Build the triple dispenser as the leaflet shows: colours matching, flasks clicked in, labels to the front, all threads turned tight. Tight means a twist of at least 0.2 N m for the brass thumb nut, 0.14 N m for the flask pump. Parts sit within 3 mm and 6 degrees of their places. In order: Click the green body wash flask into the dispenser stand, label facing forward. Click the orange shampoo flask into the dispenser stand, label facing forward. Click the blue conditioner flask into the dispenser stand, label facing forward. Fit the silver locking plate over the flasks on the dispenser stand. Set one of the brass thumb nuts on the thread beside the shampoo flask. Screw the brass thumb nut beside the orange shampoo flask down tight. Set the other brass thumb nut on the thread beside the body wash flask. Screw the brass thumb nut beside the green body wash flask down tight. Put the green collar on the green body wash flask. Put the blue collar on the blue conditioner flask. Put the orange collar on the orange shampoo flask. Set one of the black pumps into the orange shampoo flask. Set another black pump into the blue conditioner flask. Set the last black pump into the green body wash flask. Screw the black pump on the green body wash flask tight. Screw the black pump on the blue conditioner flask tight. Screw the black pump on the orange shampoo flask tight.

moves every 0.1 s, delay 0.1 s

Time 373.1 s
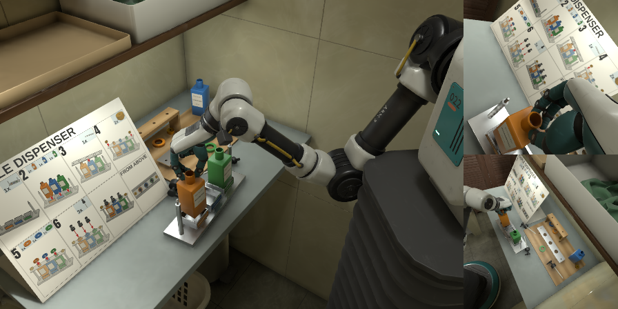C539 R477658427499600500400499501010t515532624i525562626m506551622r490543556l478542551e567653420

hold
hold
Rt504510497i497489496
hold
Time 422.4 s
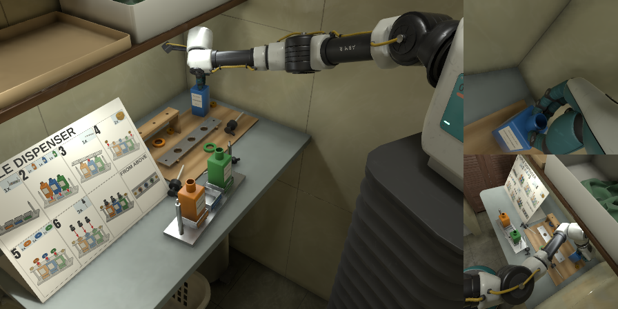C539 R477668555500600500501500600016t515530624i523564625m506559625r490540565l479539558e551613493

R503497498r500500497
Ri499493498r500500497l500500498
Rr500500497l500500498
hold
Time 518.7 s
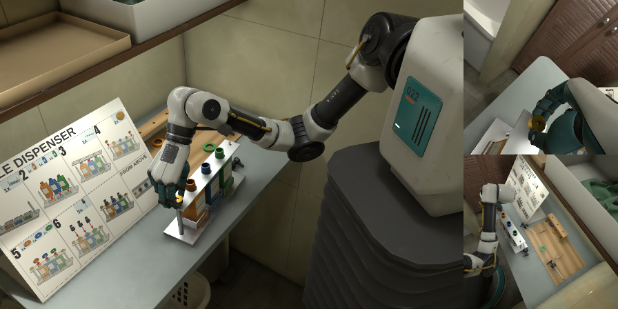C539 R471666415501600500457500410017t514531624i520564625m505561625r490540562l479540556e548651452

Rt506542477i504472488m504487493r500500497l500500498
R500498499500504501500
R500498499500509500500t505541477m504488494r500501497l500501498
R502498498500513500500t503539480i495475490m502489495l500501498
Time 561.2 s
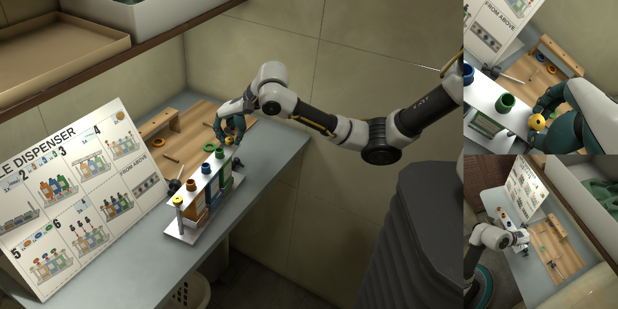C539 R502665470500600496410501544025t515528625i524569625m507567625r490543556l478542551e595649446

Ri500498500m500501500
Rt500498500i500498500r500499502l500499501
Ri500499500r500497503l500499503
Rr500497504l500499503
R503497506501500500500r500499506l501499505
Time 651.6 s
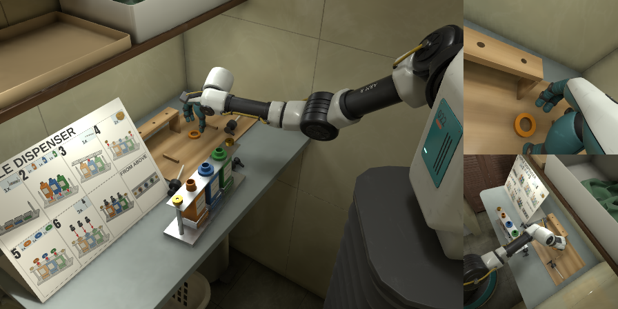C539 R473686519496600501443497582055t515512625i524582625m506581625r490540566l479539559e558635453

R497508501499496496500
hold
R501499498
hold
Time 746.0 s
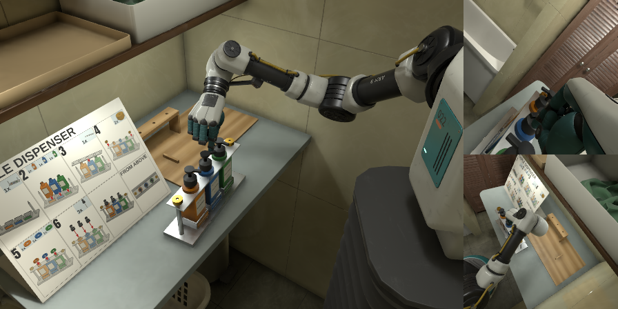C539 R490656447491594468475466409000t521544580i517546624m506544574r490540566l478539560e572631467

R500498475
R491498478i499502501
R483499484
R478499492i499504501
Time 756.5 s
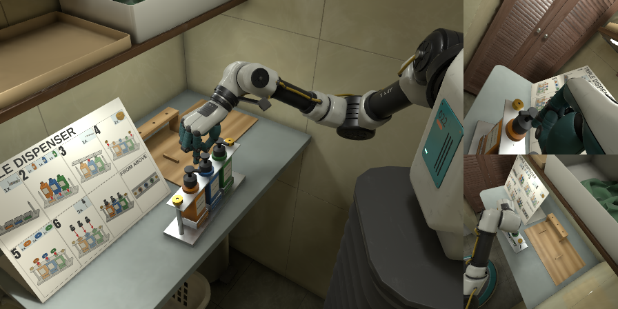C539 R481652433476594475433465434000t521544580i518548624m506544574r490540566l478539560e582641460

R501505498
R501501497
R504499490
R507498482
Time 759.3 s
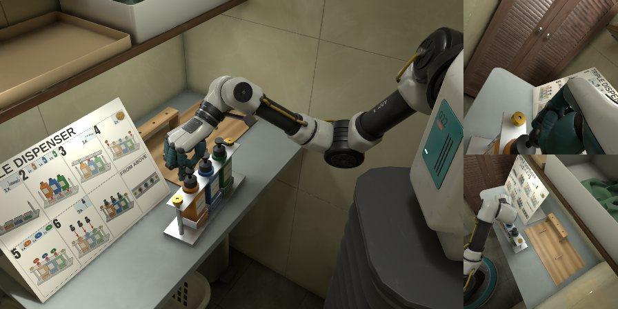C539 R472656424476594475433466434000t521544580i517547624m506544574r490540566l478539560e571648443

R505499520i499504501
R513499518
R520499511i499501500
R523498503
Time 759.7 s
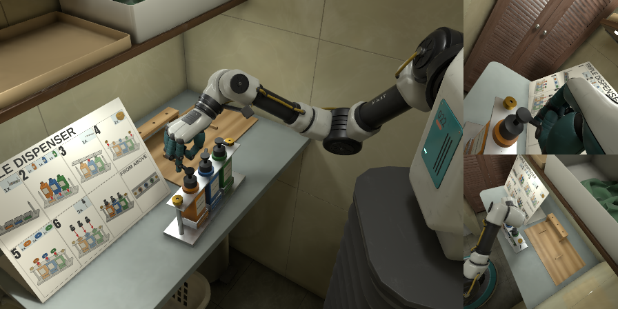C539 R473656432476594475433466434000t521544580i516554626m506544574r490540566l478539560e574644452

R523498493i500498499
R520498484i500496499
R512498477i500496499
R504499474i500497499
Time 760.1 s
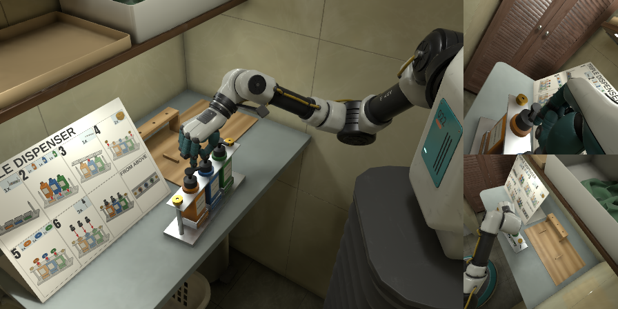C539 R482656432476594476433466434000t521544580i517551625m506544574r490540566l478539560e583644457

R494499476i500498499
R485499480i500498500
R479499489
R477500497
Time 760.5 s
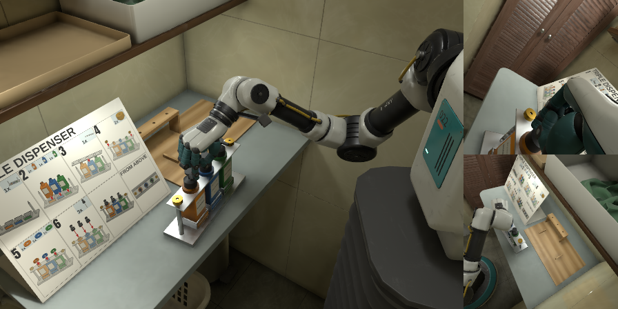C539 R480656423476594475433465434000t521544580i518545623m506544574r490540566l478539560e579649446

R479500507i500501501
R484499515
R492499521i499504501
R500499522
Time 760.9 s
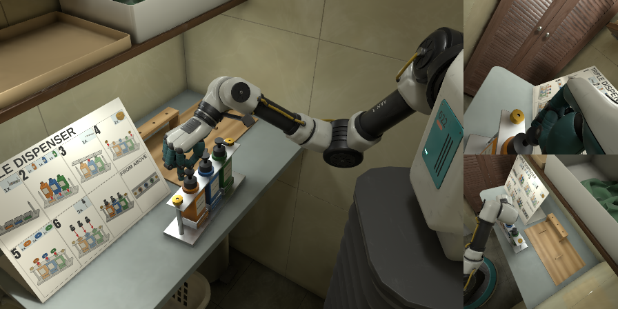C539 R472656425476594475433466434000t521544580i518545624m506544574r490540566l478539560e571648444

R510499519i499503501
R517499514i499504501
R522499506
R523499498
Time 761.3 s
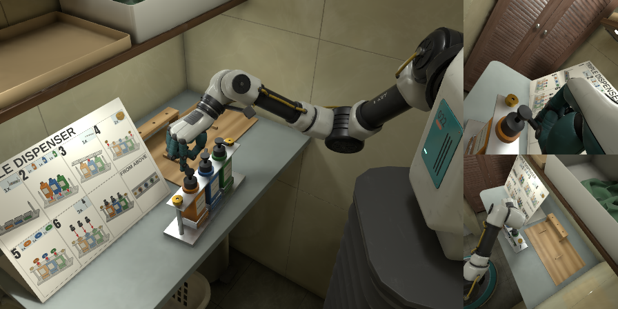C539 R474657433476594475433466434000t521544580i517549625m506544574r490540566l478539560e575644453

R517499493i499502501
R511498492
R506498492i499501500
R503498493
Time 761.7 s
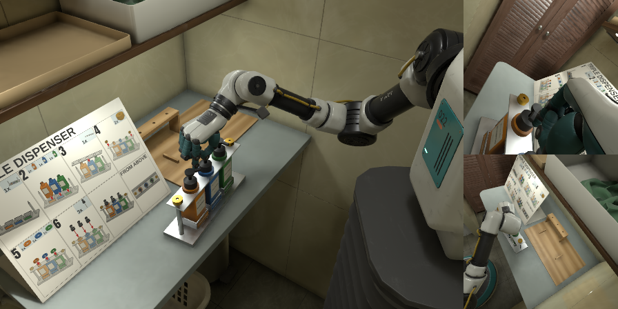C539 R481657432476594476433466434000t521544580i517550625m506544574r490540566l478539560e583644457

hold
Ri500498500
hold
Ri500499500
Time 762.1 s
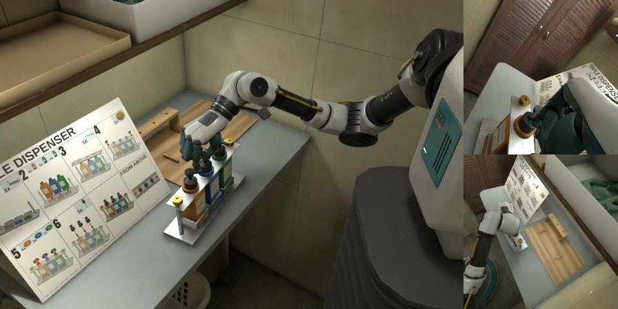C539 R482657431476594476433466434000t521544580i517549625m506544574r490540566l478539560e583644456

R502498496i499502500
R503498495
R503499492i499501501
R503499491i499503501
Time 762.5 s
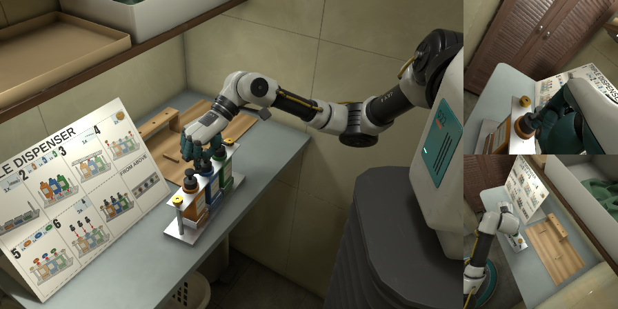C539 R482657431476594476433466434000t521544580i518546624m506544574r490540566l478539560e584644456

R503498491
R503499492
hold
hold
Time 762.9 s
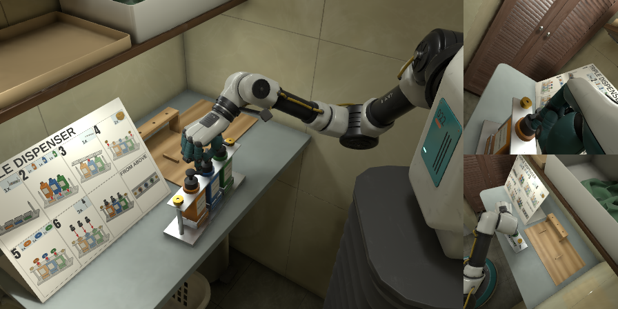C539 R482657430476594476433466434000t521544580i518544623m506544574r490540566l478539560e584645455

hold
R500495500500500500500i499504502
R498490505i499503501
R496484509501500501500i500501500
R495481512i500501500
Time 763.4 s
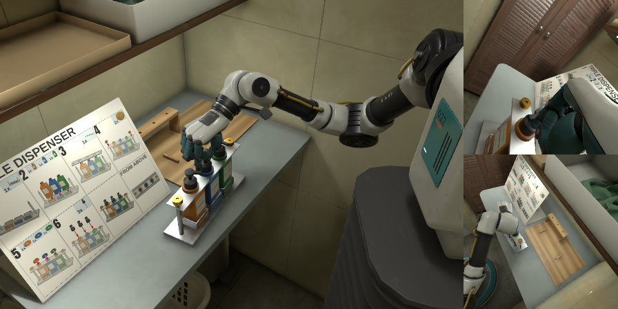C539 R482655430476594476433466434000t521544580i517547624m506544574r490540566l478539560e583644457

R496472509501500500500i500499500
R498463503
R500458498
R502460496499500500500i500502501
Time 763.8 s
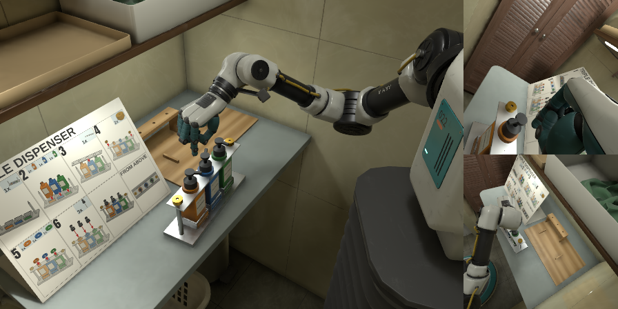C539 R481646434475594477433466434000t521544580i517547624m506544574r490540566l478539560e580638463

R502467496
R502476497
R501487497
hold
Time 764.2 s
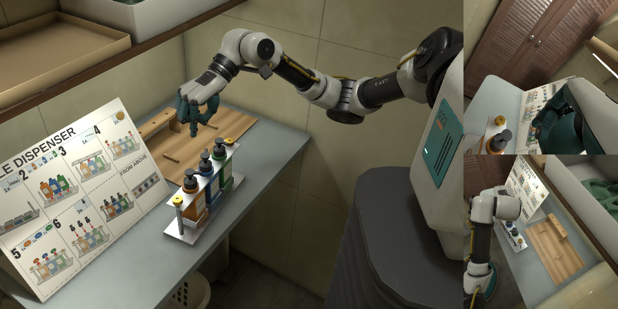C539 R481631433475594476433466434000t521544580i517548625m506544574r490540566l478539560e576633467

hold
hold
Rt500500502i499503501m500500501
Rt499498518i499517504m500500512r500499505l500500501
Rt497481538i500536504m499509532r499502526l501498514
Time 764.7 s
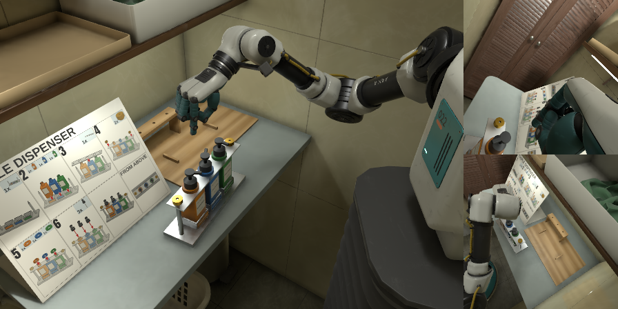C539 R481630433475594476433466434000t521544581i517549625m506544574r490540566l478539560e576633467

Rt496458540i502545500m498538546r498529550l498510538
R500498499t496449522i505538496m498559535r498558547l495543545
Ri504522495m499550515r499557525l493566524
Rt499483498m500524501r500532505l495552501
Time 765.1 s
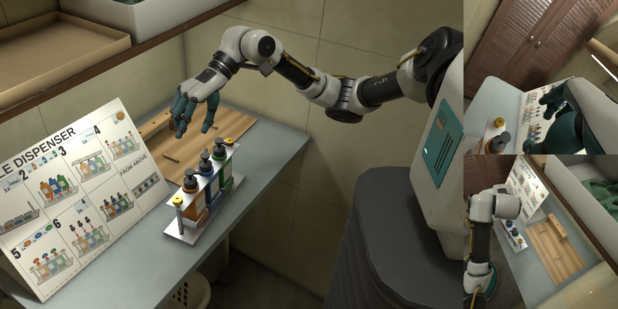C539 R481630433476594476433466434067t516506625i519596627m504580624r488568618l476551601e576633467

Rt499493499m500508500r500515498l499523493
Rm500503500r500509498l501507496
hold
hold
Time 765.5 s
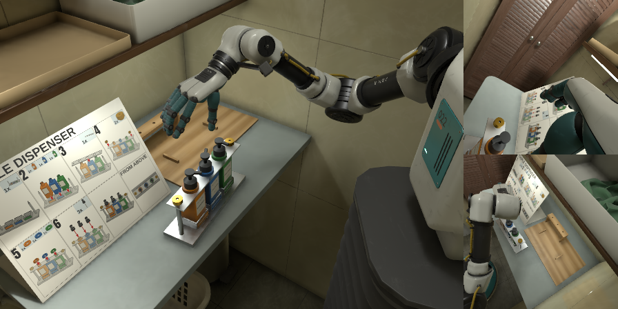C539 R481630433475594476433466434096t515488623i521601626m504605626r488603622l471602603e576633467

hold
hold
hold
hold
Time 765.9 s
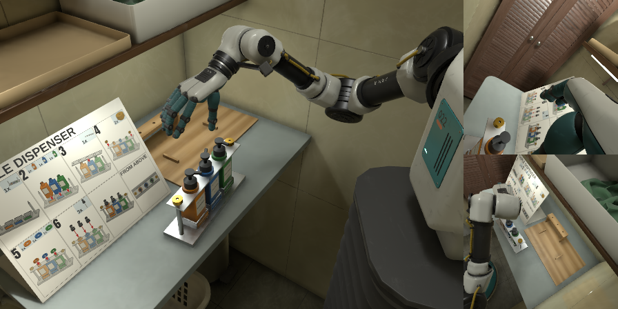C539 R481630433475594476433466434096t515488623i521601626m504606625r488607621l472604602e576633467

hold
hold
hold
hold
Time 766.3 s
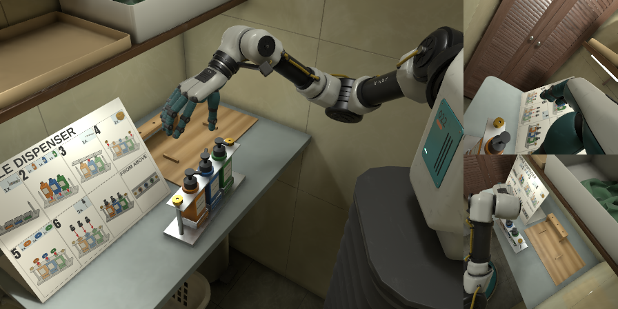C539 R481630433475594476433466434096t515488623i521601626m504606625r488607621l472604602e576633467

done
